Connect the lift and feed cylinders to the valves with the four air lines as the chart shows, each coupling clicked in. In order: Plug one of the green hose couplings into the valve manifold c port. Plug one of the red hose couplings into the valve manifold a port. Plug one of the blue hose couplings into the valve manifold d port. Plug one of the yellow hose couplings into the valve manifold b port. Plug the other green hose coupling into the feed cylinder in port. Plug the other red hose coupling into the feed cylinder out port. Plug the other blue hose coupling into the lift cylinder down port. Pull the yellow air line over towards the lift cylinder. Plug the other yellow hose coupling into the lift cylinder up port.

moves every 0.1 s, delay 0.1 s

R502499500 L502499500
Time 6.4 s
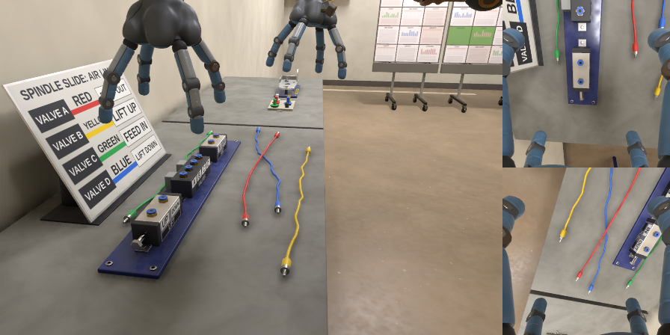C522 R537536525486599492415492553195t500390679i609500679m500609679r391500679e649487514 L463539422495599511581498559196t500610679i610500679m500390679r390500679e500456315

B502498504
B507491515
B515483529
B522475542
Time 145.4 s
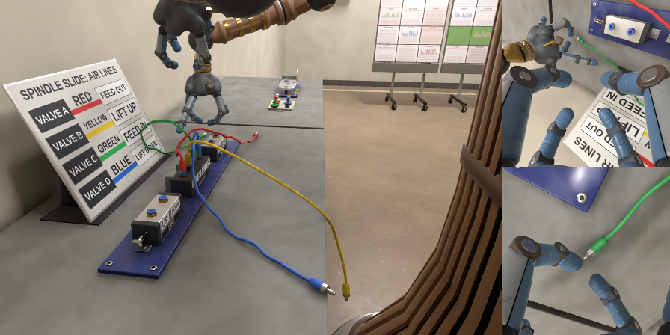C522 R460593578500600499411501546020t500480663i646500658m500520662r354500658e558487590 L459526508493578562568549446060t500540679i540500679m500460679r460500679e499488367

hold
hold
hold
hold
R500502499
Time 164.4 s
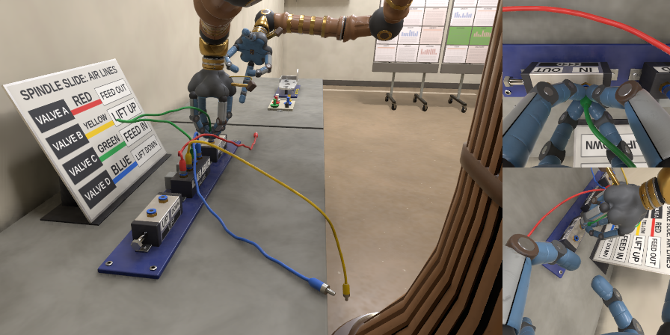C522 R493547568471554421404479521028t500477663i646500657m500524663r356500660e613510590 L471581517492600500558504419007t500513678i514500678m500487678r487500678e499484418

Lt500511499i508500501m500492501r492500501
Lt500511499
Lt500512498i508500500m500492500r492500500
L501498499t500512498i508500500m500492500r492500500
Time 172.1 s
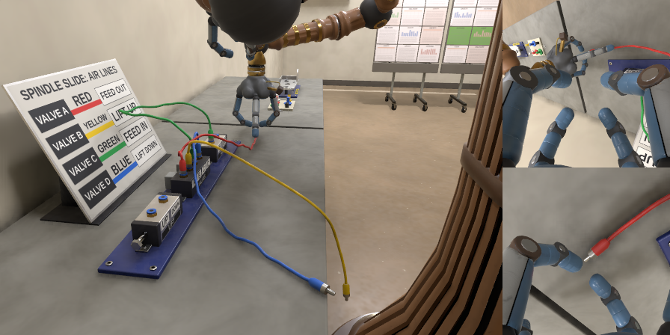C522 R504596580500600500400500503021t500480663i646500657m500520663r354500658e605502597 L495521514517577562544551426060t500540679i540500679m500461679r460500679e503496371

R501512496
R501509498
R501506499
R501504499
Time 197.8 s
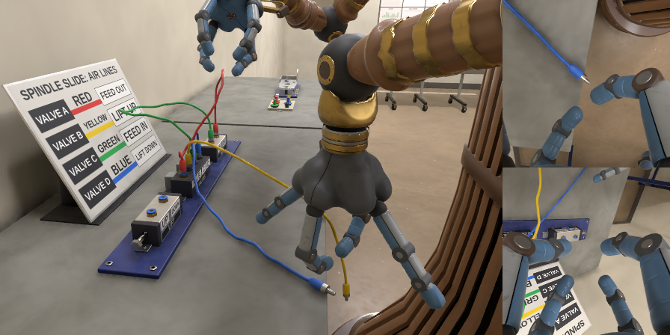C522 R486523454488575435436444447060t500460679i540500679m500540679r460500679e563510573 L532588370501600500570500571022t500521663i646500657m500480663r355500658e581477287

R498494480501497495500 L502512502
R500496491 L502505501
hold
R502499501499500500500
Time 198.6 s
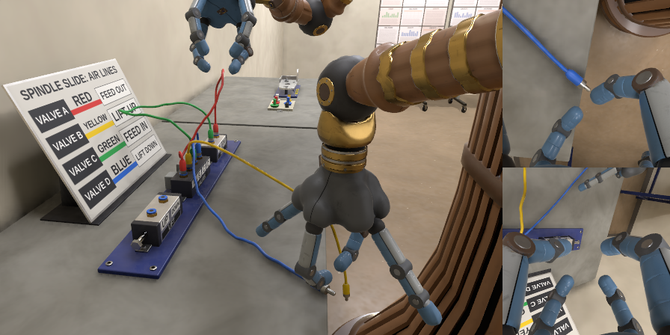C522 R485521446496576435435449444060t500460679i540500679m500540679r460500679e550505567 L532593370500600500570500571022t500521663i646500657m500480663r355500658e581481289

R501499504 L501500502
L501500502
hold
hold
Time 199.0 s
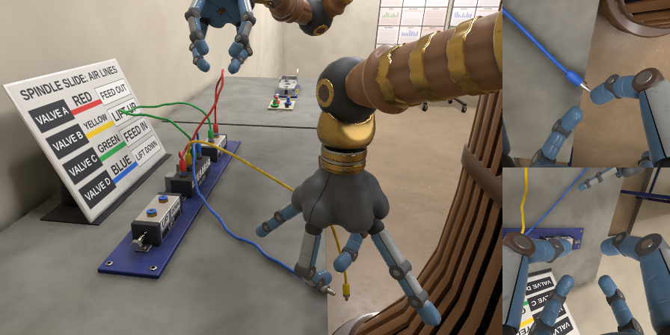C522 R485521447496576435435449444060t500460679i540500679m500540679r460500679e550505567 L532594370500600500570500571022t500521663i646500657m500480663r355500658e581481289

hold
L501503501
L502507502500499501500
L502510503
L502513503500499501500
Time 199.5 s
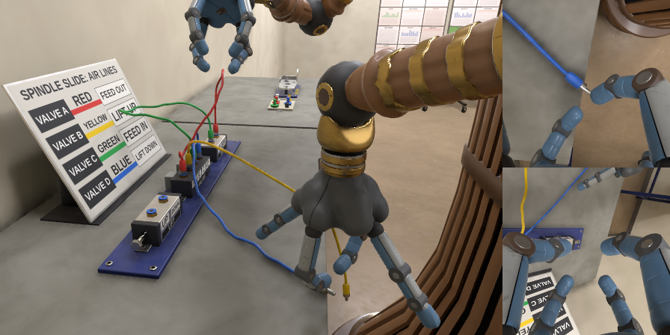C522 R484521447496576435435449444060t500460679i540500679m500540679r460500679e550505567 L532596371500600500569500572022t500521663i646500657m500480663r355500658e582483290

L501513503500499500500
L501511502
L501507501
L501505500
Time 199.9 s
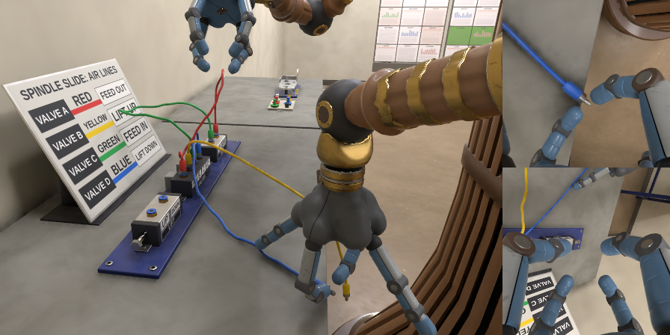C522 R485521447496576435435449444060t500460679i540500679m500540679r460500679e550505567 L532601372500600500569500573022t500521663i646500657m500480663r355500658e582486292

hold
hold
hold
hold
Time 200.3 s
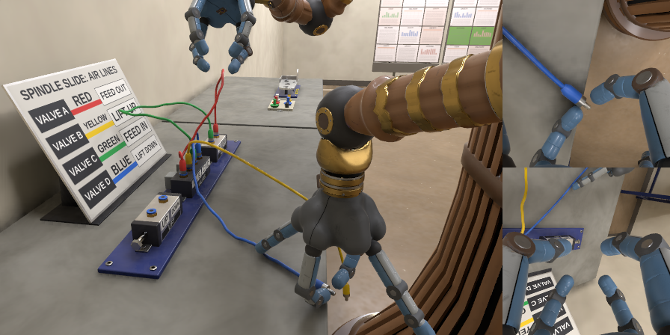C522 R484521447496576435435449444060t500460679i540500679m500540679r460500679e550505567 L532602371500600500569500573022t500521663i646500657m500480663r355500658e582487292

L501499501
hold
L501498501
hold
L501499501
hold
Lt500498500m500502500r499500499
Lt500495500m500505500
hold
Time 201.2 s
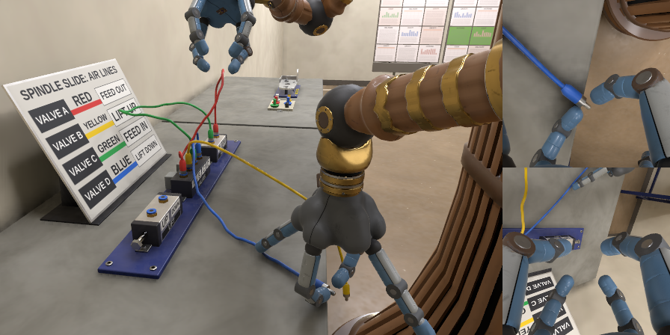C522 R484521447496576435435449444060t500460679i540500679m500540679r460500679e550505567 L532602372500600500569500573020t500520663i646500657m500480663r355500659e582487292

Lt500495500m500505500
Lt500495500m500505500
Lt500495500m500505500
Lt500498500m500502500
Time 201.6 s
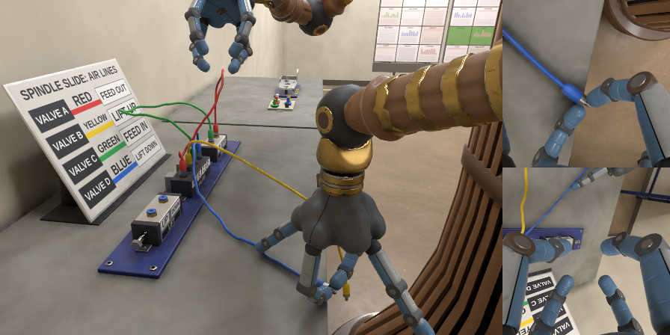C522 R484521447496576435435449444060t500460679i540500679m500540679r460500679e550505567 L532602372500600500569500573008t500513663i646500657m500486663r356500659e582487292

Lt500495495i497500502m500509492r501500500
Lt500490491i493500506m500517485r504500503
Lt500485487i492500506m500523479r507500506
Lt500490493i492500506m500515489r508500506
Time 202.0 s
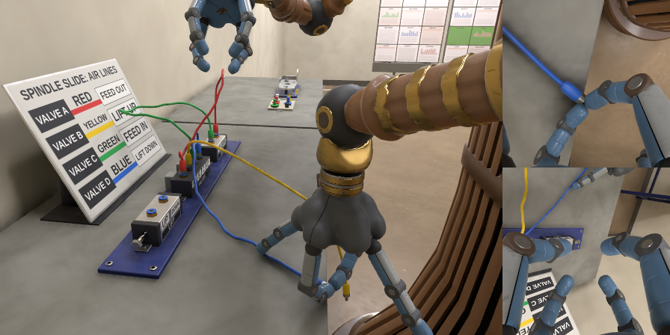C522 R484521447496576435435449444060t500460679i540500679m500540679r460500679e550505567 L532602372500600500569500573001t500511661i642500661m500490660r362500664e582487292

Lt500493495i492500506m500511492r507500505
Lt500492494i492500506m500511492
Lt500490492i492500506m500515489r505500503
Lt500488490i492500505m500517486r505500503
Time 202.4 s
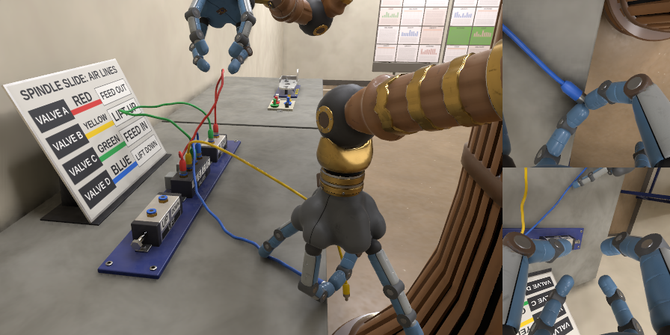C522 R484521447496576435435449444060t500460679i540500679m500540679r460500679e550505567 L532602372499600500569500573000t500511662i637500665m500491660r369500670e582487292

Lt500486488i492500505m500520483r505500503
Lt500484486i492500505m500522480r505500503
Li492501505
Lt500483485m500523479r502500501
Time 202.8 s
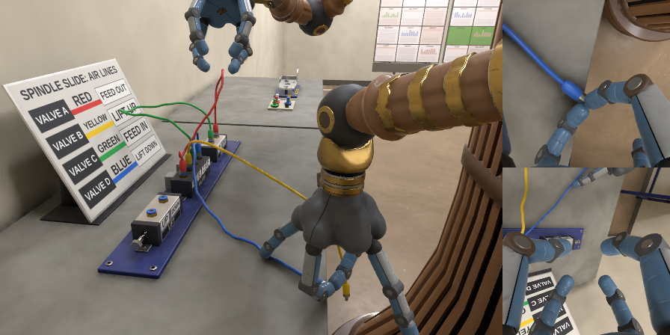C522 R484521447496576435435449444060t500460679i540500679m500540679r460500679e550505567 L532602372499600501569500573000t500511662i635499666m500491660r375500673e582487292

L501499500m500524478
L501497501t500482484i492500505m500525477
L501493501i492500505m500525476r501500500
L501487501t500481482i492500505m500526475
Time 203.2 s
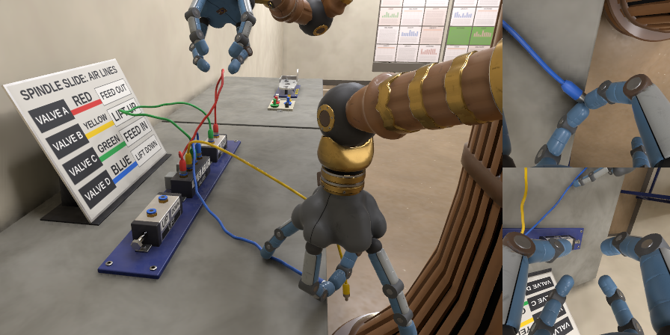C522 R484521447496576435435449444060t500460679i540500679m500540679r460500679e550505567 L532601372499600501569500573000t500511663i631500668m500491661r377500674e582486292

L501477501t500482484i492500505m500525477r503500501e495489495
L501468501t500485487i491500505m500520482r506500503e496483492
L497463500502502501500t500488490i491500504m500516487r508500504e498478490
L491463499504504502500t500487489i491500504m500517486r506500503e500474488
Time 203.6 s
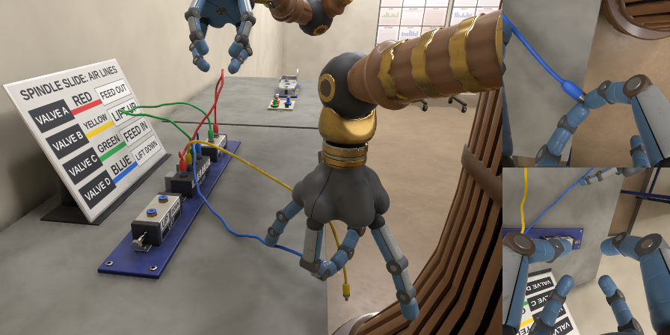C522 R484521447496576435435449444060t500460679i540500679m500540679r460500679e550505567 L531588371499600501570500572000t500510663i619500675m500491661r382500676e582479288

L485469498507506504500t500485487m500520483r503500501e502472488
L480475497510508505500t500483485i498500501m500523479
L476480496512509505500t500482483m500525476
R501499500 L473483495513510506500t500480481m500527473
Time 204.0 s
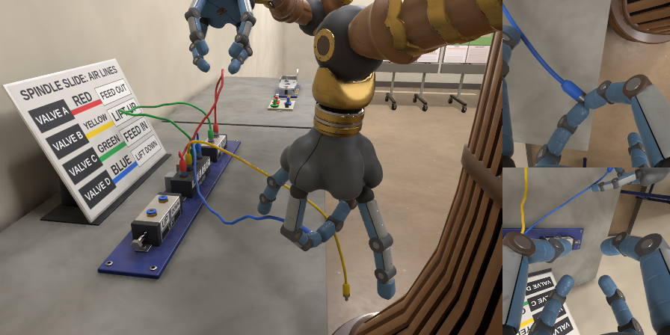C522 R485521447496576435435449444060t500460679i540500679m500540679r460500679e550505567 L522577371494599515577496563000t500510663i615500677m500491661r386500678e584466283

R500499495 L472484496513511506500
R499499488 L472484496513511507500
R498498476 L471484496514510507500
R496497465e476492479 L472484495514510507500
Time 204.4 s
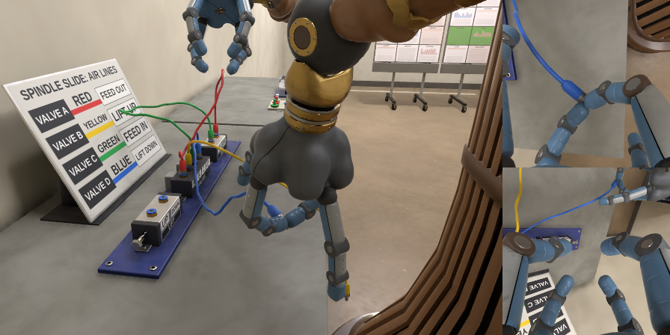C522 R483520441496576435435449444060t500460679i540500679m500540679r460500679e546504563 L510570369489593535587492548000t500510663i615500677m500491661r385500678e583455280

R495497455e471490473 L471483495513511507500
R494496450500500501500e470491467 L471484495513511507500
R494496449e471491464 L471484495513510507500
R494496449e473490462 L473484496513510506500
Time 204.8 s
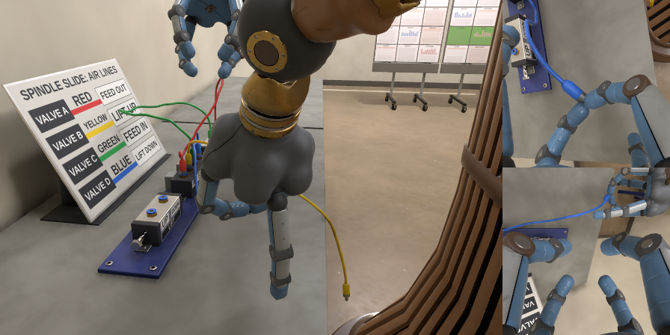C522 R480519419497577436435450443060t500460679i540500679m500540679r460500679e533499550 L496563367488583554594493532000t500510663i615500677m500491661r385500678e582452280

R494497449e476490461 L473484496513510506500
R495499450e479491461 L473485497513510507500t500481482m500526475
R496506454e484495463 L475486498512509506500
R498515459e491500466 L479488499510508505500t500480481m500527473
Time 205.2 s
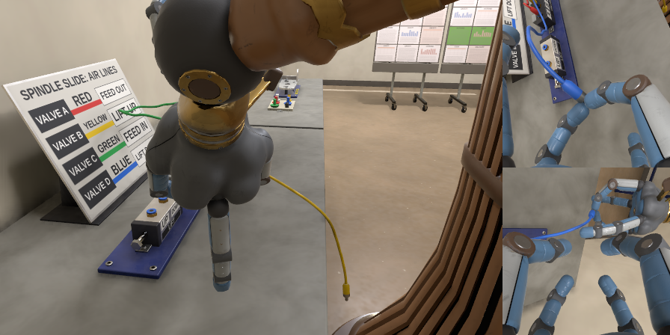C522 R478519400497577436435450443060t500460679i540500679m500540679r460500679e525495537 L485556366489572569598497518000t500510663i615500677m500491661r385500678e583463282

R501524465e497505470 L485491500507506504500
R504530469e501509474 L492494500505503503500t500481482m500526475
R505531474 L497496501t500483484i499500500m500523478
R505527478 Lt500486488i496500502m500519484r504500501
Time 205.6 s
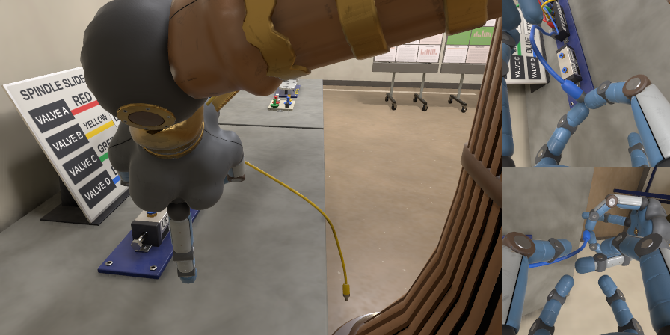C522 R478532382497577436435450443060t500460679i540500679m500540679r460500679e523498521 L479553366492564576599500511000t500510663i615500677m500491661r385500678e580471285

R504520485 Lt500490491i496500502m500514489
R502512491 Lt500490492i499500501m500513490r501500501
R501506497 Li502500499r498500499
hold
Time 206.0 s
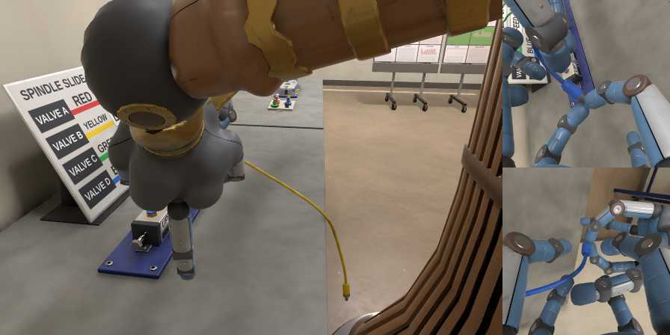C522 R478539377496576436435449443060t500460679i540500679m500540679r460500679e524500517 L479553366491564576599500511000t500510663i612500678m500491662r387500678e580471285

L502499501500501500500i502500499r498500499
hold
hold
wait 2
R502498501 L501499501
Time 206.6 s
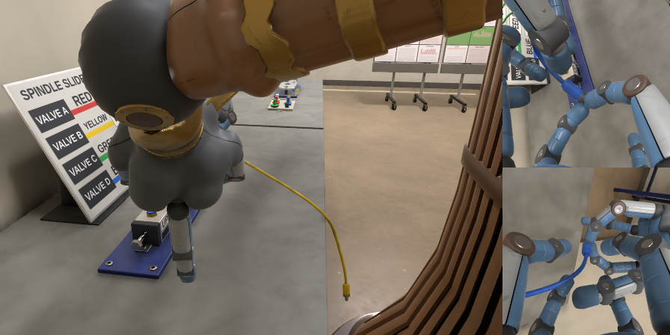C522 R478539377496576435435449443060t500460679i540500679m500540679r460500679e524500517 L479553366492564576599500510000t500510663i614500678m500491662r385500677e580471285

hold
R502499501
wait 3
R502502498t500505500i495500500m500494500r505500500
R503506495
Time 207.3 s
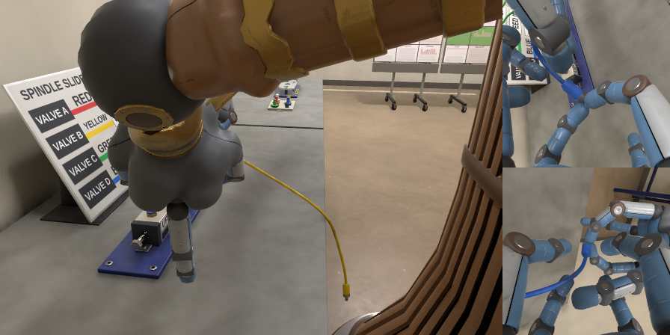C522 R478539377496576435435449444060t500460679i540500679m500540679r460500679e524500517 L479553366492564576599500510000t500510663i614500678m500491662r385500677e580472285

R503509493499501500500t500505500i495500500m500494500r505500500
R502510491t500505500i495500500m500494500r506500500
R503510492t500505500i495500500m500494500r506500500
R503509493t500505500i495500500m500494500r506500500
